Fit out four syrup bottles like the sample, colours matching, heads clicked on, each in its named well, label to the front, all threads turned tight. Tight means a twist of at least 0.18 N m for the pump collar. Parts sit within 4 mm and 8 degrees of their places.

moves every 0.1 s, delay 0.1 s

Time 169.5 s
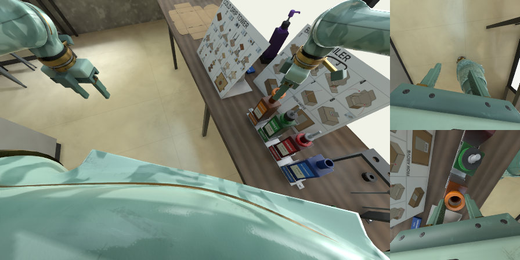C564 R577596334500600499441499419045e616525275 L413591327501600501600499500064e366534272

R500507499
R500506499
R500507499
R500504500
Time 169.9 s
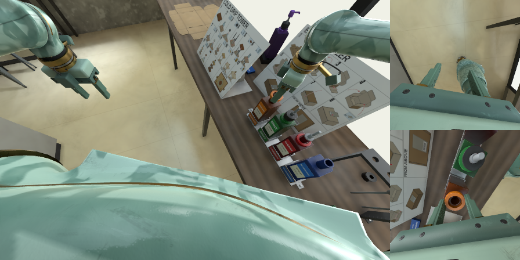C564 R577600334500600500441500419045e616526276 L413591328501600501600499500064e366534272

hold
hold
hold
R500507499
R500514500
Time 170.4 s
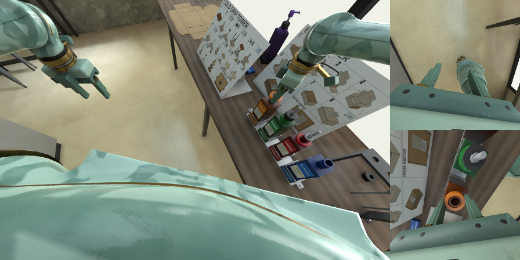C564 R577602334500600499441499419045e616528276 L413591328501600501600499500064e366534272

R500514500
R500509499
R501504500
R500501500500500500512
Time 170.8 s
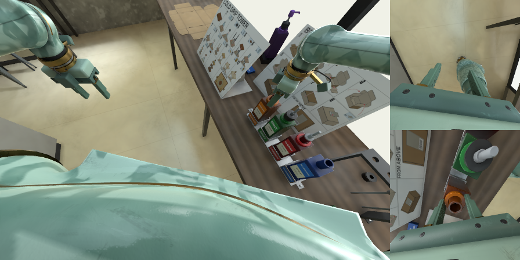C564 R577606334500600499441499419045e615530276 L413591328501600501600499500064e366534272

hold
R501498500
R503485499
R507470497
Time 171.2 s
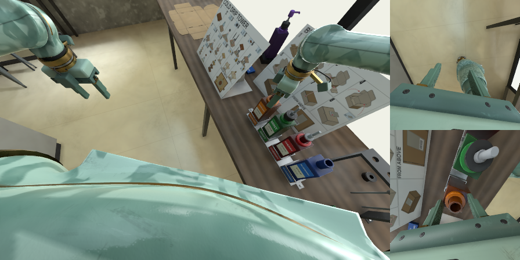C564 R578603334500600499441499419057e616529276 L413591327501600501600499500064e366534271

R516465491
R526467487
R535473482
R540480478
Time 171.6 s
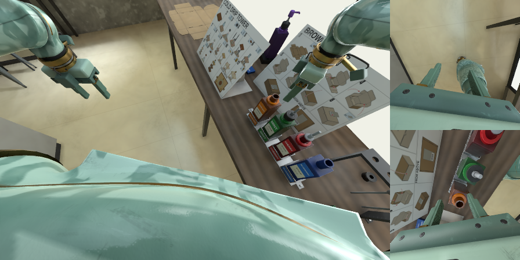C564 R589589329500600500441500419057e623523266 L413591328501600501600499500064e366534272

R542485475
R542489473
R542492470
R541494468500500499471
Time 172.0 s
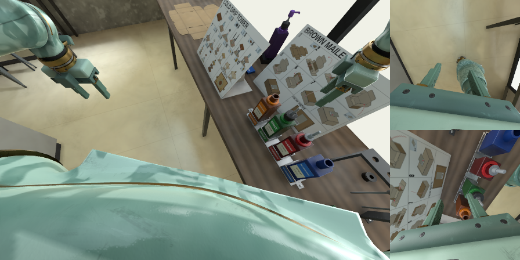C564 R607584317499600500441499419057e632523249 L413591328501600501600499500064e366534272

R539496466
R537498464499500500500
R535499462
R534500461
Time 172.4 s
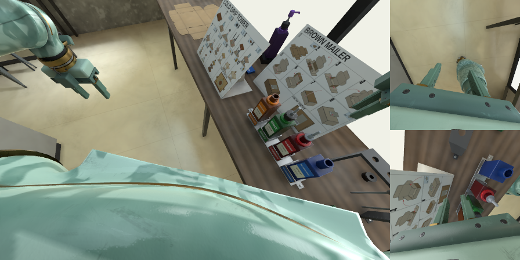C564 R622583304499600500441500419028e636526235 L413591328501600501600499500064e366534272

R531500459
R530500457
R527501456
R524502455
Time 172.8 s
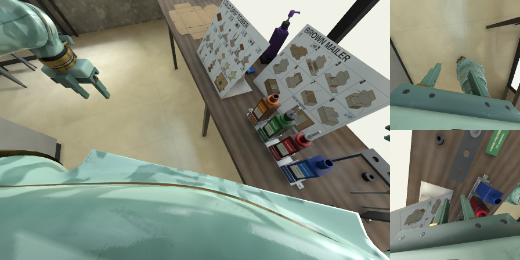C564 R637583283499600500442500419028e637534211 L413591328501600501600499500064e366534272

R522502453e489519458
R521502453e488521461
R518504454
R515505456
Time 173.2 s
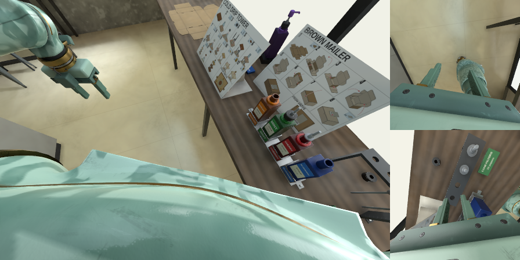C564 R646585263499600500442500419028e631542193 L413591327501600501600499500064e366534272

R511506465
R506507478
R503505490
hold
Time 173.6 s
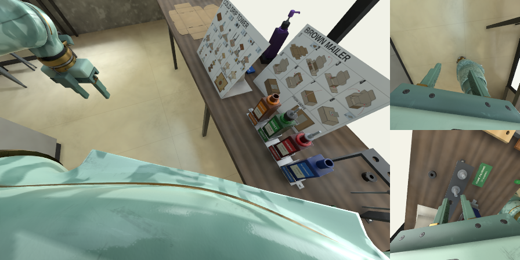C564 R649587252499600500442500419028e627545185 L413590328501600501600499500064e366534272

hold
R500499500
R500500500
R500506499e499507501
R499513499
